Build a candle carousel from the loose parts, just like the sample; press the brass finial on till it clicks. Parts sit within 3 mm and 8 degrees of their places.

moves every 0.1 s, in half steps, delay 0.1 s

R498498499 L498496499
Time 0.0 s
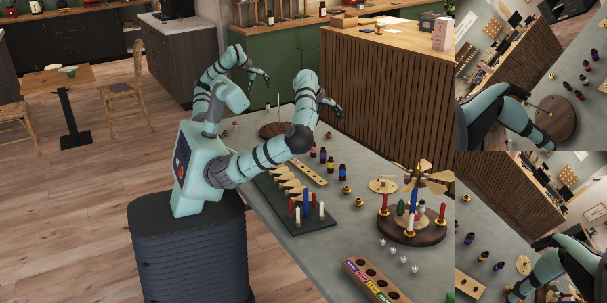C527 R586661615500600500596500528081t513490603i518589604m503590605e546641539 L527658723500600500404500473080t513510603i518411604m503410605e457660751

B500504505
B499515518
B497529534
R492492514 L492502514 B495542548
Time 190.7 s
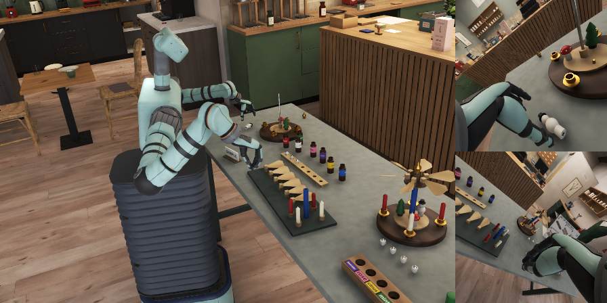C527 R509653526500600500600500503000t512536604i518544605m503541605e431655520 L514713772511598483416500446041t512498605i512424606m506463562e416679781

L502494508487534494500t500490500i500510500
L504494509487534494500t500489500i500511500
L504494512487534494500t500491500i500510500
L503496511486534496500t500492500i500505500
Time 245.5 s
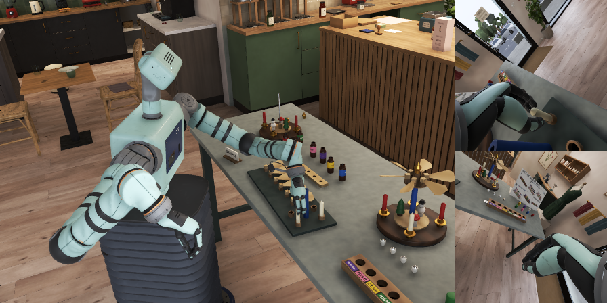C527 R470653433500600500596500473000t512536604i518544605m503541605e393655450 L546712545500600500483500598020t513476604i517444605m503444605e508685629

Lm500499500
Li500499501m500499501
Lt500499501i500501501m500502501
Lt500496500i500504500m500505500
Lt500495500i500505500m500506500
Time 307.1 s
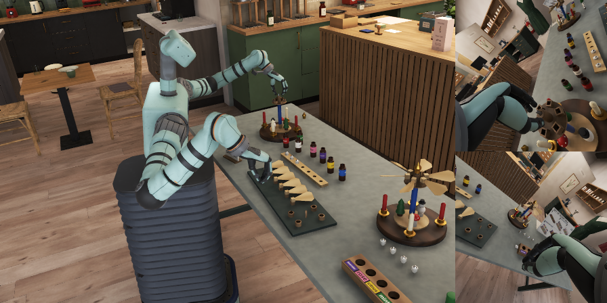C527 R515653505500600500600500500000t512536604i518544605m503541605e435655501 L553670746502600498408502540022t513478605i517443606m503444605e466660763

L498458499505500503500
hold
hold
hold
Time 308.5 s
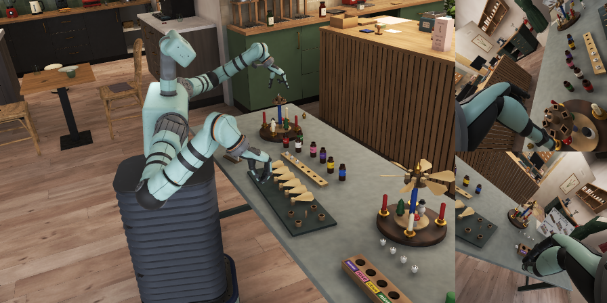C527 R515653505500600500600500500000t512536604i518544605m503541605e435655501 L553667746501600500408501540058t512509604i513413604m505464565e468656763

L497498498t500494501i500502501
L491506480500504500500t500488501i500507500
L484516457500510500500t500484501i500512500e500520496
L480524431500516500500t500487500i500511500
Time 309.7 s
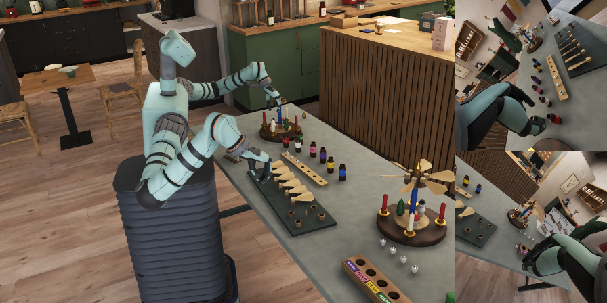C527 R515653505500600500600500500000t512536604i518544605m503541605e435655501 L540684698501600501430500571019t513483604i513439605m506463562e473670756

L469530403499524502500t500493499i500507499m500500499e533536459
L469530403498524499500t500501500i499500500m500500499e532536456
L471532404498524499500t500496499i500504499e532534452
L471534404499524502500t500501501i500499501m500500501e533536447
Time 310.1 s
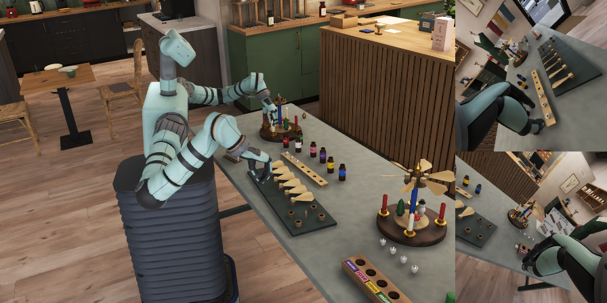C527 R515653505500600500600500500000t512536604i518544605m503541605e435655501 L535690679501600500442500582014t513480604i513442605m505463562e480678746

L471534404499524502500t500497500i500503500m500500501e532536442
L471538406498522499500t501492499i501507499m500500498e527538439
L471542411498522499500t500501500i500499500m499500500e519540436
L473548419500522500500
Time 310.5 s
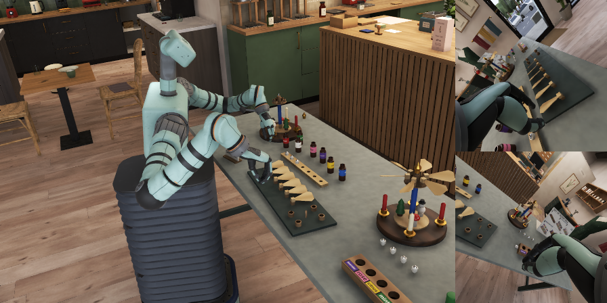C527 R515653504500600500600500500000t512536604i518544605m503541605e435655501 L530699657500600500457500590008t513476604i513446605m505463561e486686733

L478550434500520500500m500500501
L486544458498516499500
L493530481498510499500
L495514497
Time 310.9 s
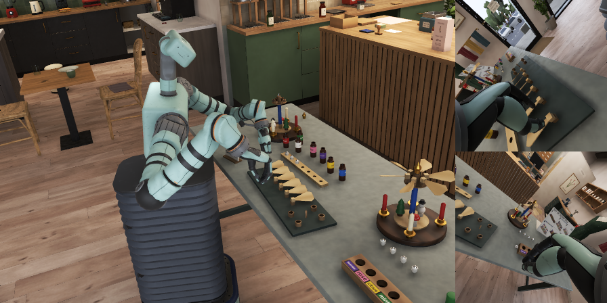C527 R515653504500600500600500500000t512536604i518544605m503541605e435655501 L526710644500600501471500596014t513480604i513442605m505464562e486692725

L496504502
hold
hold
hold
hold
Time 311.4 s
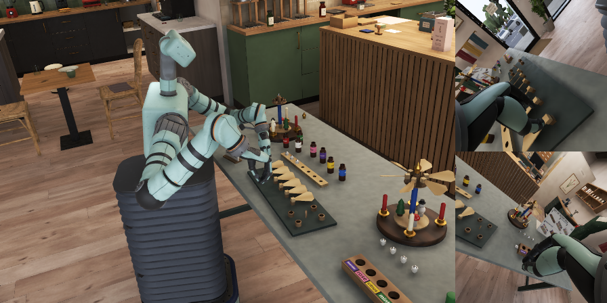C527 R515653505500600500600500500000t512536604i518544605m503541605e435655501 L526711644500600500471500596015t513480604i513442605m505464562e486693725

hold
L499496502
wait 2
L498508503t500497500i500502500
L500520504499502502500
L500530504t501492499i501507499m500500499
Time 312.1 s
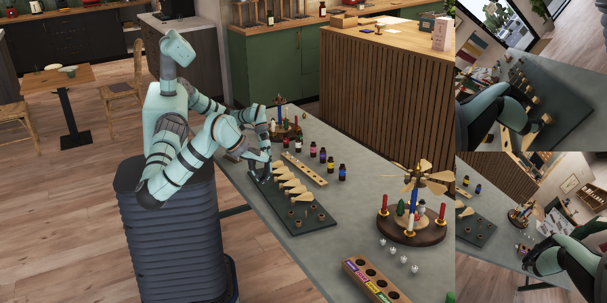C527 R515653504500600500600500500000t512536604i518544605m503541605e435655501 L526714644500600500472500596012t513478604i513443605m505464562e485694725

L500536504t500499500i500501500m500500501e479524492
L498530503t500495499i500505499m500500499
L498520503t499502500i499498500m500500501
L497510501
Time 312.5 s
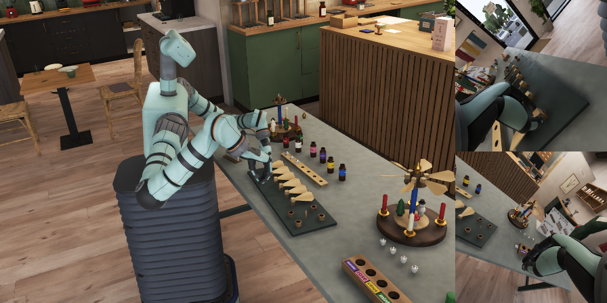C527 R515653505500600500600500500000t512536604i518544605m503541605e435655501 L526721645500600500472500596007t513475604i513446605m505464562e481698724

Lt500503501
hold
Lt500498500i500501500
Lt500495500i500503500
Lt500494500
Li500503500
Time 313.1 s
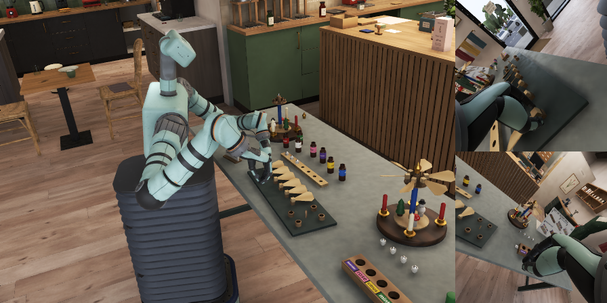C527 R515653505500600500600500500000t512536604i518544605m503541605e435655501 L526721645500600500472500596007t513474604i513446605m505464563e481698724

Lt500496500i500503500
Li500503500
Lt500501500i500504501
Lt500496499i500502500
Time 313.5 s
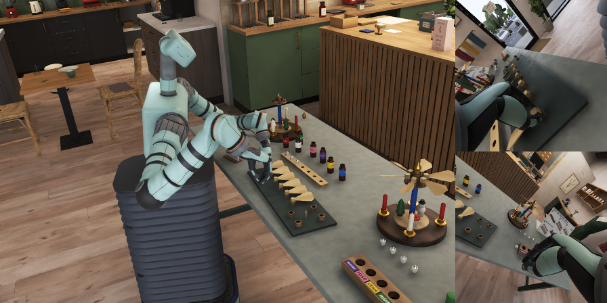C527 R515653505500600500600500500000t512536604i518544605m503541605e435655501 L526721645500600500472500596003t513471605i513448605m505464563e481698724

Lt501491497i501507497m500500498
Lt501485495i502511495m500500497
Li502512495
Lt501486495m500500497
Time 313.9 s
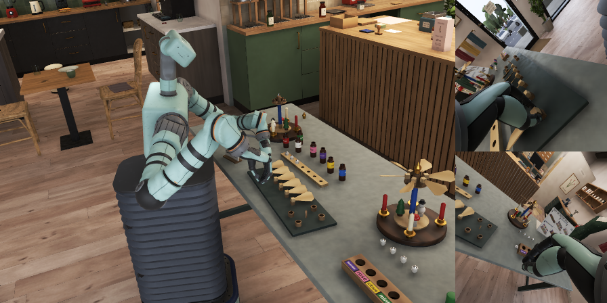C527 R515653505500600500600500500000t512536604i518544605m503541605e435655501 L526721645500600500472500596001t513470604i513450605m505463561e481698724

Lm500500497
hold
Lm500500497
L499494502
L499476502
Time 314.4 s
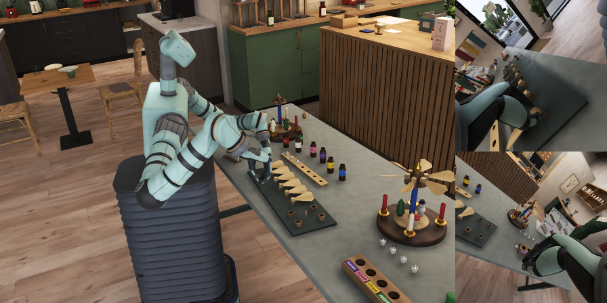C527 R515653505500600500600500500000t512536604i518544605m503541605e435655501 L526721645500600500472500596001t513470604i513450605m506463557e481698724

L503458502m500500498
L525456509500496500500
L550460517500492500500
L565458536500490500500m500499498e527468503
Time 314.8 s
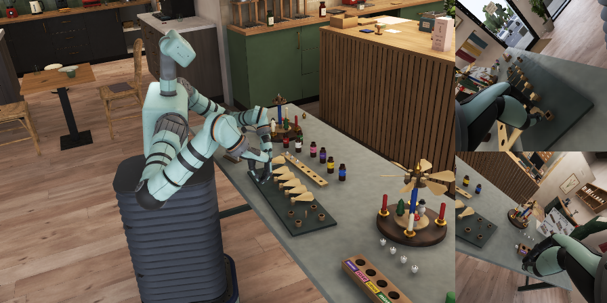C527 R515653504500600500600500500000t512536604i518544605m503541605e435655501 L532712646500600500469500595001t513470604i513449605m506463555e487692725

L567452551498490499500
L561450562498490499500
L555452570501488498500
L549452576501488498500
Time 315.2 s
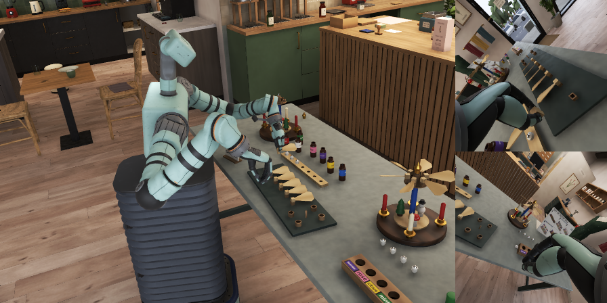C527 R515653505500600500600500500000t512536604i518544605m503541605e435655501 L546702659500600500461500592001t513470604i513449605m506462553e490684730

L542454580500488500500
L538456583500488500500e500470531
L534456585501490498500e499472528
L530458587501490498500
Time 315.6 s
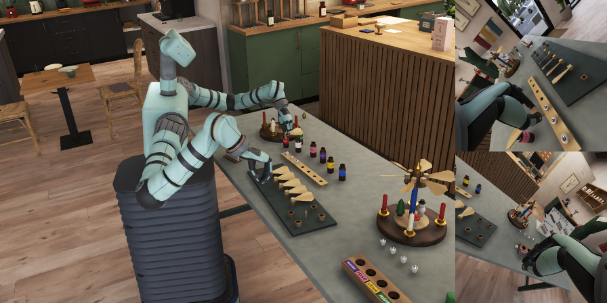C527 R515653505500600500600500500000t512536604i518544605m503541605e435655501 L555693678500600500454500589001t513470604i513449605m506462553e490676737

L527458588500488500500
L525458589500488500500
L523460592500488500500
L520462593501488498500
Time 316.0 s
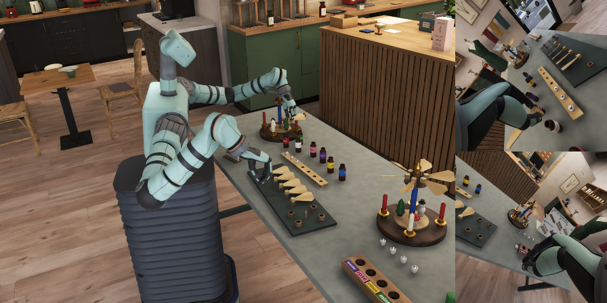C527 R515653505500600500600500500000t512536604i518544605m503541605e435655501 L560685695500600499447501585001t513470604i513449605m506462553e489669744

L517464593501490498500
L513464593500488500500
L510466594502488501500e495474516
L509468595503488499500
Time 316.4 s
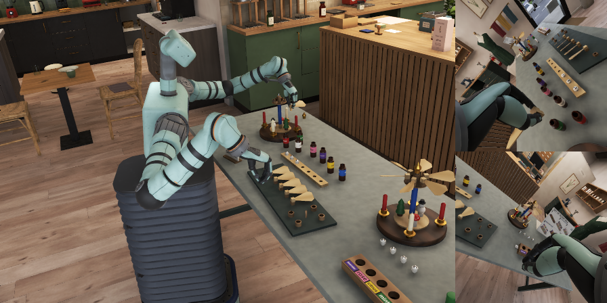C527 R515653505500600500600500500000t512536604i518544605m503541605e435655501 L564678716500600499440501580001t513470604i513449605m506462553e486662749

L505472598501488498500
L498476598500490500500
L492480596500490500500
L484488582503490499500
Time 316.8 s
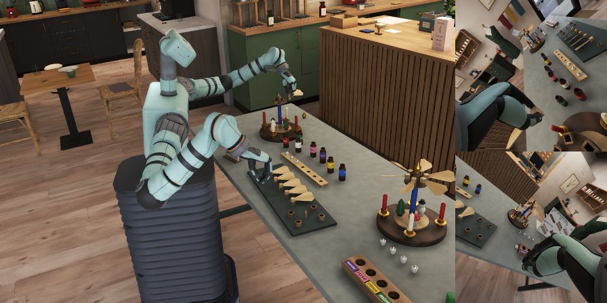C527 R515653505500600500600500500000t512536604i518544605m503541605e435655501 L564672737500600499433501575001t513470604i513449605m506462553e484656753

L477496563503492499500
L475504541500494500500
L476510523500496500500
L480510509502496501500
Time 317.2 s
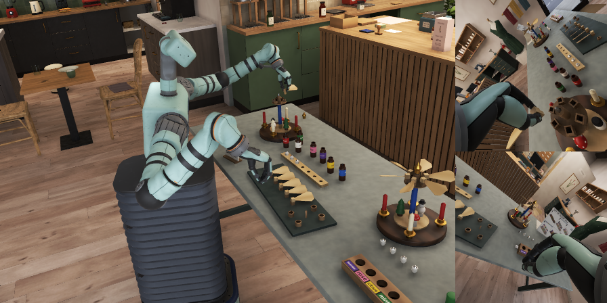C527 R515653505500600500600500500000t512536604i518544605m503541605e435655501 L560673749500600499429501571001t513470604i513449605m506462553e478656757

L485508502
hold
L496500500t502487496i502512496
hold
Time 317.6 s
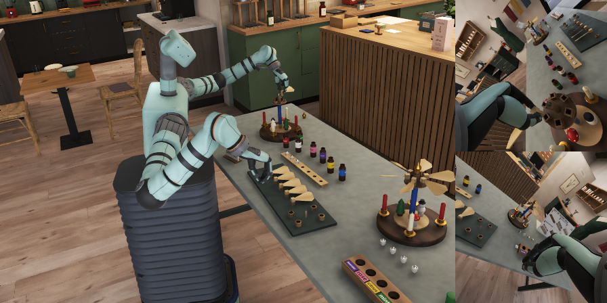C527 R515653505500600500600500500000t512536604i518544605m503541605e435655501 L558674750500600500428500570001t513470604i513449605m506462553e476657758

hold
hold
hold
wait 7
L497500501500496496500
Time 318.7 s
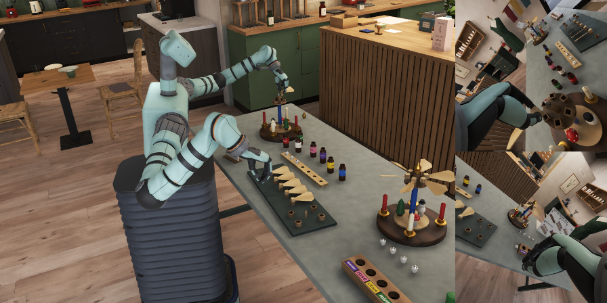C527 R515653505500600500600500500000t512536604i518544605m503541605e435655501 L558675750500600500428500570001t513469604i513449605m506462553e476657758

L493504503502492489500
L492504505502492489500
L495506504
L497508501
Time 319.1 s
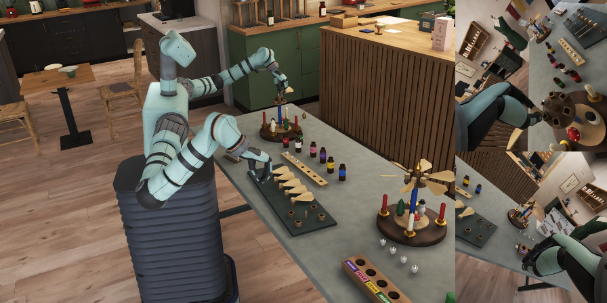C527 R514653505500600500600500500000t512536604i518544605m503541605e435655501 L557676750505600501425503566001t513469604i513449605m506462553e472660760

L498510499
L500510500
L498508499
L497508501
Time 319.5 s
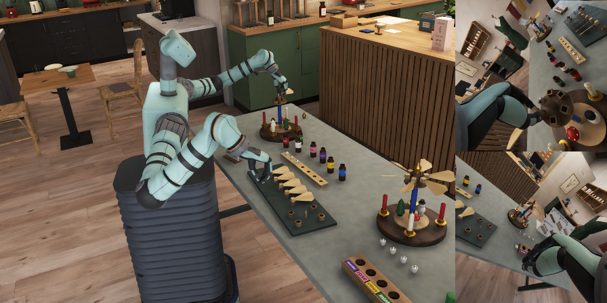C527 R515653505500600500600500500000t512536604i518544605m503541605e435655501 L557679750505600501425503566001t513469604i513449605m506462553e472662759

L497504501
L497500501
hold
hold
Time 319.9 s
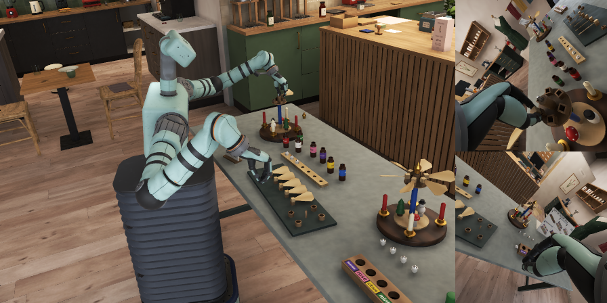C527 R515653505500600500600500500000t512536604i518544605m503541605e435655501 L557680750505600501425503566001t513469604i513449605m506462553e472662759

Lt501489497i502512496
Lt501495498i501505498
Lt500501500i500499500
hold
Lt500501500i500498500
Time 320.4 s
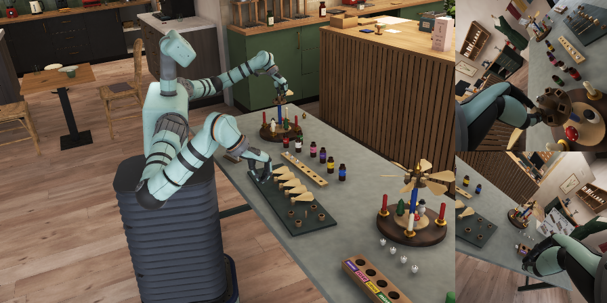C527 R515653505500600500600500500000t512536604i518544605m503541605e435655501 L557680750505600501425503566003t513471605i513447605m506462553e472662759

Lt500502500i500498500
Lt500504500i500497500
Li500497500
Lt500504500i500499500m500501504
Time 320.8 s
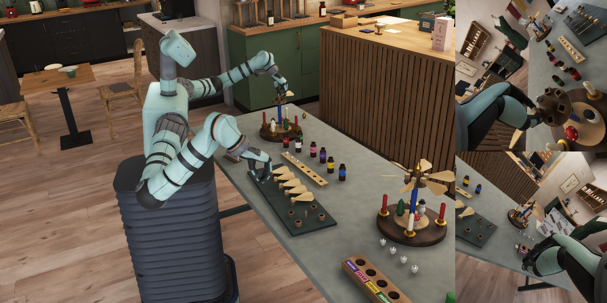C527 R515653505500600500600500500000t512536604i518544605m503541605e435655501 L557680750505600501425503566008t513474605i513445605m506462553e472662759

Lt500503500m500501506
Lm500502506
hold
L498494499m500501503
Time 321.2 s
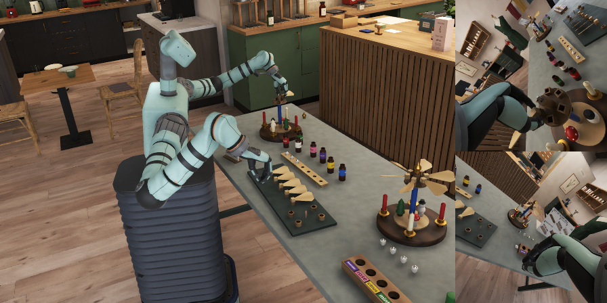C527 R515653505500600500600500500000t512536604i518544605m503541605e435655501 L557680750505600501425503566009t513476605i513444605m506464559e472662759

L498482499
L497468501t500502500i500499500
L507466497t500503500i500497500m500499501
L518470490500502500500t500503500
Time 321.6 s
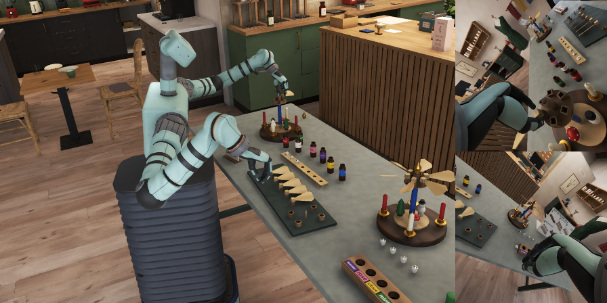C527 R515653505500600500600500500000t512536604i518544605m503541605e435655501 L557676750505600501425503566010t513477605i513444605m506465561e473659759

L523476474500504500500m500499501
L523484453500506500500
L516492430500508500500
L510500409500512500500e528516475
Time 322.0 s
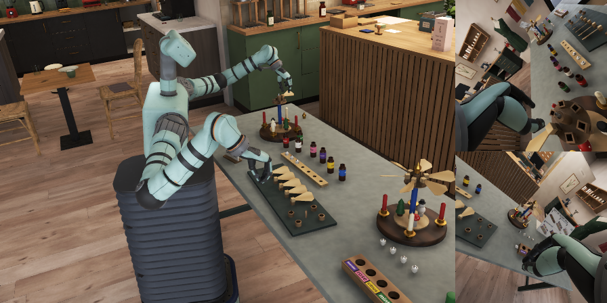C527 R515653505500600500600500500000t512536604i518544605m503541605e435655501 L563672742505600501428503569014t512480605i513441605m506464562e480658756

L503508401499512502500
L497512399499512502500
L493516399497512501500
L489518401498512499500
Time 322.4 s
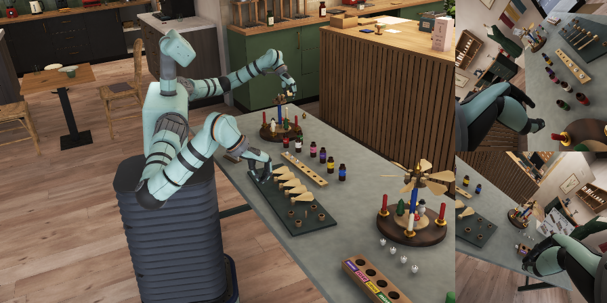C527 R515653505500600500600500500000t512536604i518544605m503541605e435655501 L564674720504600501434502575014t512480605i513441605m506464562e484662751

L487520404500512500500
L485522403499512502500
L483524402499512502500e522530464
L481524403499512502500
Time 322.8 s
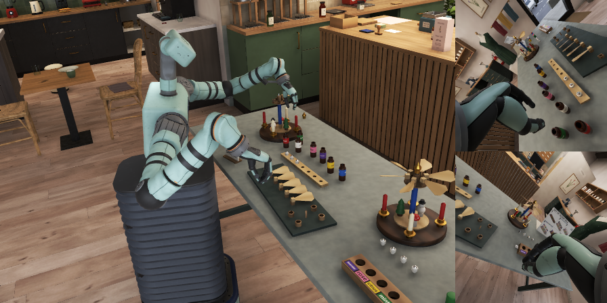C527 R515653505500600500600500500000t512536604i518544605m503541605e435655501 L561681695503600501442501582014t512480605i513441605m506464562e489667744

L477526405499512502500
L476526407497512501500
L473528408497510501500
L472530409499510502500
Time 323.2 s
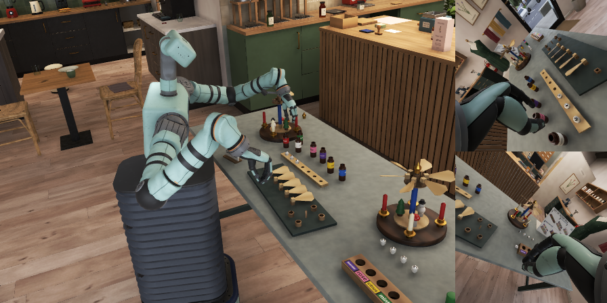C527 R515653504500600500600500500000t512536604i518544605m503541605e435655501 L557686677502600500449501586014t512480605i513441605m506464562e493672736

L469532410500512500500e516530449
L466532411500512500500e512534446
L464534414499512502500
L462536415499512502500
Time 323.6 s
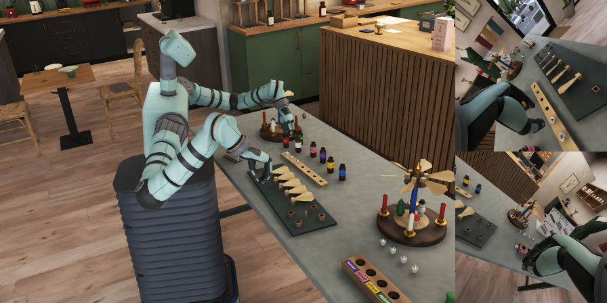C527 R515653504500600500600500500000t512536604i518544605m503541605e435655501 L551694656501600501456500590014t512480605i513441605m506464562e496679726

L455536417498512499500
L449538423498512499500
L444540434499512502500
L440542446499510502500
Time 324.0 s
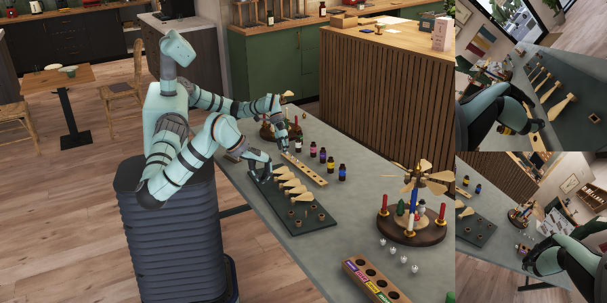C527 R515653504500600500600500500000t512536604i518544605m503541605e435655501 L541703638501600500465500594014t512480605i513441605m506464562e496685716

L444534465499508502500e479534480
L453524485499506502500e479528492
L470514495500504500500
L487504501
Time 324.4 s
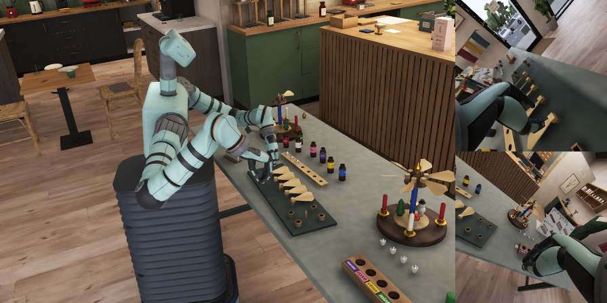C527 R515653504500600500600500500000t512536604i518544605m503541605e435655501 L530711631500600500470500595014t512480605i513441605m506464562e492691714

hold
hold
hold
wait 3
L500498504
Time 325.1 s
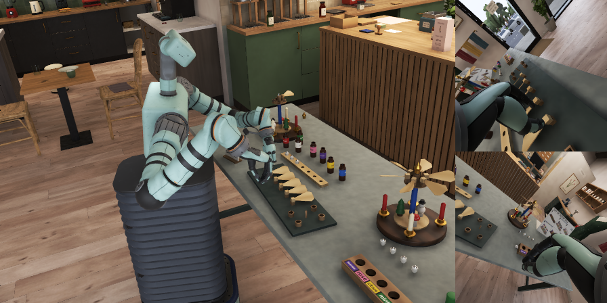C527 R515653505500600500600500500000t512536604i518544605m503541605e435655501 L530711631500600500470500596014t512480605i513441605m506464562e492691714

hold
L499496502
L497496501
Lt500498500
L499506502i500501500
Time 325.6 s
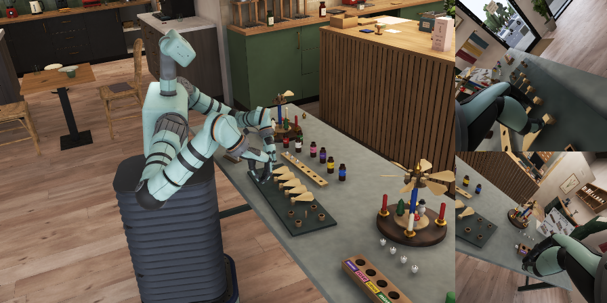C527 R515653504500600500600500500000t512536604i518544605m503541605e435655501 L530711631500600500470500596014t512480605i513441605m506464562e492691714

L498516503500502500500t501493499i501505499
L498526503t500498500i500503500
L499534502500502500500t500497499
L499532502t500502500i499498500
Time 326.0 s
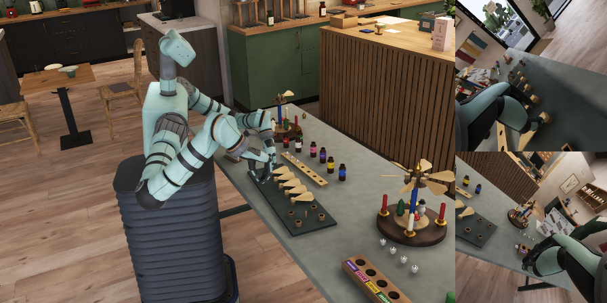C527 R515653505500600500600500500000t512536604i518544605m503541605e435655501 L530716631500600500471500596009t513475604i513444605m506464562e490693714

L498524503t500499500i500501500
L498512503t500494499i500506499m500500499
Lt501489497i501512497m500500497
L497498501t500502500i500499500m500500501
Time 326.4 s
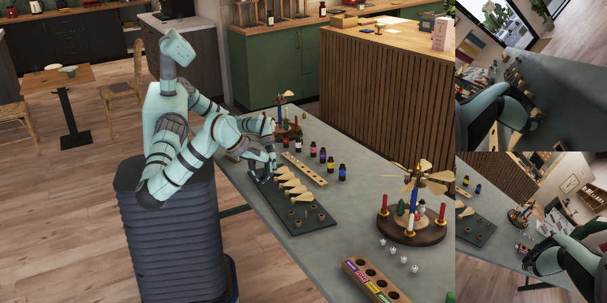C527 R515653505500600500600500500000t512536604i518544605m503541605e435655501 L530721631500600500472500596005t513473604i513447605m506464561e488695714

Lt500504501i500497501
Lt500498500i500502500m499500501
Lt501491498i501509498m500500498
Lt500501500i500499500m500500499
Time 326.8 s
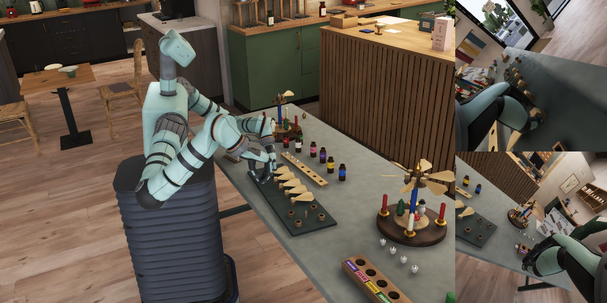C527 R515653504500600500600500500000t512536604i518544605m503541605e435655501 L530721631500600500472500596004t513473604i513448605m505464562e488695714

Lt500502501i500498501m500500501
Lt500497499i500503499m500500501
Lt501490497i501510497m500500498
Lt501487496i502512496
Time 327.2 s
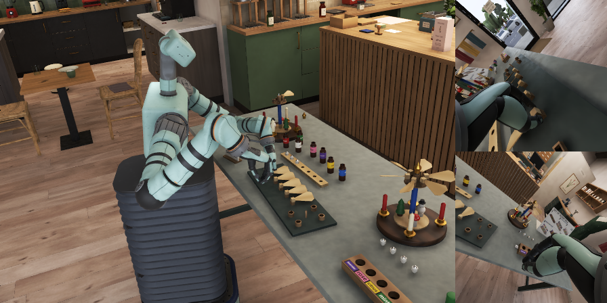C527 R515653505500600500600500500000t512536604i518544605m503541605e435655501 L530721631500600500472500596003t513472604i513449605m505464562e488695714

Lt501489497m500500497
Lm500500497
hold
Lm500500497
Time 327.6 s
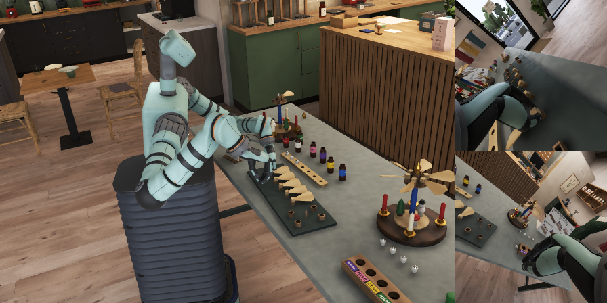C527 R515653505500600500600500500000t512536604i518544605m503541605e435655501 L530721631500600500472500596001t513470604i514450604m506463558e488695714

hold
L499490502
L499472502m500500498
L499456506498496499500
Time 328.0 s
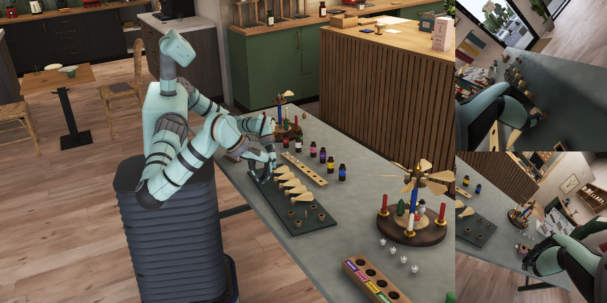C527 R515653505500600500600500500000t512536604i518544605m503541605e435655501 L530718631500600500472500596001t513470604i514450604m506463555e489694714

L501454517498486499500
L505458529499476502500m500499498e503490518
L507460542500468500500
L507460549500464500500
